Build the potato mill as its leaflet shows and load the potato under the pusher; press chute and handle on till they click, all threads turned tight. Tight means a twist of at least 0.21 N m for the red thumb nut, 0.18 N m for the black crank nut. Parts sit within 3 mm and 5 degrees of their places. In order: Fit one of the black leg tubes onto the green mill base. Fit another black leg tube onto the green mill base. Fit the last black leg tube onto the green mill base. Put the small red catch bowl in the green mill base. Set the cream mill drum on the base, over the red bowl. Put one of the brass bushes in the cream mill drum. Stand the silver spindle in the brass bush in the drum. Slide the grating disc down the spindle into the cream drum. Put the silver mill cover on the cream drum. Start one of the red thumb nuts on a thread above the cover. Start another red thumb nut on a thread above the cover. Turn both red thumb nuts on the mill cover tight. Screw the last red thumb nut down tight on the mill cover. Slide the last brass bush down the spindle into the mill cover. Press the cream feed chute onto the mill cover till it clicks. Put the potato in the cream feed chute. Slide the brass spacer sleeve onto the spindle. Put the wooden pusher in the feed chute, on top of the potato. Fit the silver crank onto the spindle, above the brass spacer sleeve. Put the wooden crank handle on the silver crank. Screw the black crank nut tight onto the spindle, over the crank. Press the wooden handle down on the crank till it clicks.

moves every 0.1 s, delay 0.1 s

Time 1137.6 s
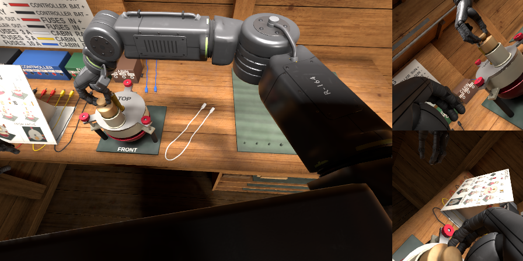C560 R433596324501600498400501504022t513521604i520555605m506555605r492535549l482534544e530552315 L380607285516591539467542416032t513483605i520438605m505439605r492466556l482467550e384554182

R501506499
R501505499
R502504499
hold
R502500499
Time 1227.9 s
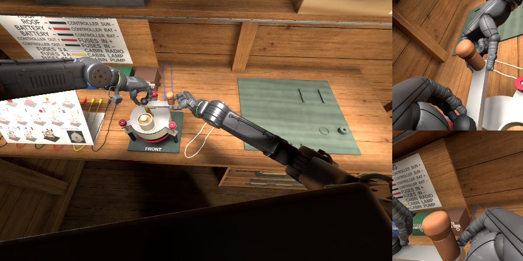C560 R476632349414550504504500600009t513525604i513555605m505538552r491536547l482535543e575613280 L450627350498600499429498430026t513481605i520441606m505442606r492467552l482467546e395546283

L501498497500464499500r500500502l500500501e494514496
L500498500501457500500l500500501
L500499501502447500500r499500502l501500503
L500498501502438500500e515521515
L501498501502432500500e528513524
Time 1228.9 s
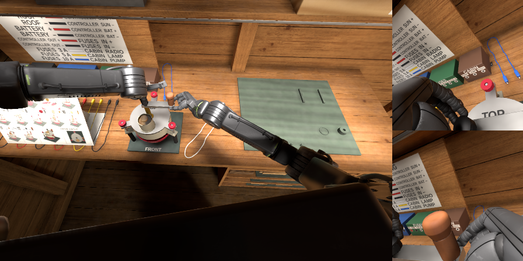C561 R476632349414550504504500600009t513525604i513555605m505538552r491536547l482535543e574613279 L450627349500600500542500409020t512478605i521445606m505445606r491467555l482467550e401551288

L499499497500564500500t502484495i498505498m500505497r500500497l500500498
L500499498500563499500t501486496i499506498l501500498
L500498498500555499500t500488496i499507498m500506498r500500498l501500498e488490489
L501498499501547499500i499508498r500500498l501499498
L500498500501542499500r500500498e500493499
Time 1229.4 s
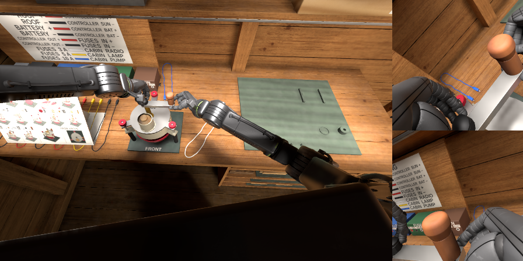C560 R476632349414550504504500600009t512525604i513555605m505538552r491536547l482535543e575613280 L450627349499600498469498405018t514475604i520445605m505445605r491467552l482467548e395547283

L500498501501541499500
L500498501501541499500t499488496i499507498r500500498l500500498
L500498500501542499500
L500498499500549498500
L501498498500558499500r500499498l500499498e519536514
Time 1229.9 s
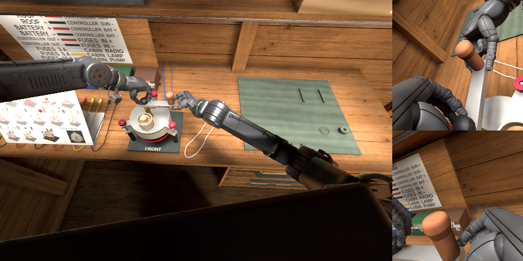C560 R476631349414550504504500600009t513525604i513555605m505538552r491536547l482535543e575613280 L450626350498600499420498439018t514476604i520445605m505445605r492467550l482466545e393551281

L502498498500565498500
L502498498500568498500
L502497498499554498500e545512528
L502497497499533499500t498488497r500499499
hold
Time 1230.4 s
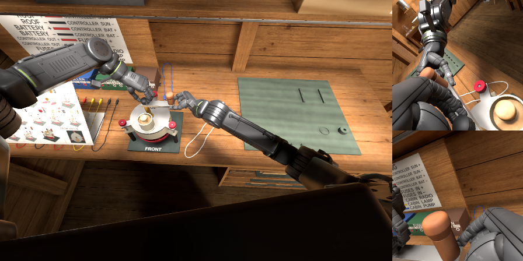C561 R476632349414550504504500600009t513525604i513555605m505538552r491536547l482535543e574613279 L450627349500600500403500525018t514476604i520445605m505445605r492466548l482465543e407563290

Lt498489497i500506498
Lt499492498i500504499m500504499r500499500
hold
Lt499493498i499503499m500503499
L501498499500501500500t500497499i500501499m500502499
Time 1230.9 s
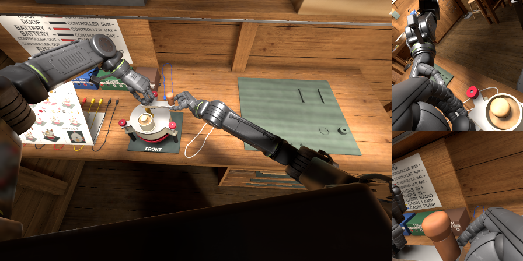C560 R476632349414550504504500600009t512525604i513555605m505538552r491536547l482535543e575613280 L450627349500600500405500533019t512476604i520445605m505444605r492464547l482465543e409563291

L501498498500499500500t500501500i500500499m500500499r500501500
L501498498500481500500t500501500i500499500m500499500
L500499498501459501500t500501500i500498500m500498500
L500499498501442501500e458487472
L499499498501435500500
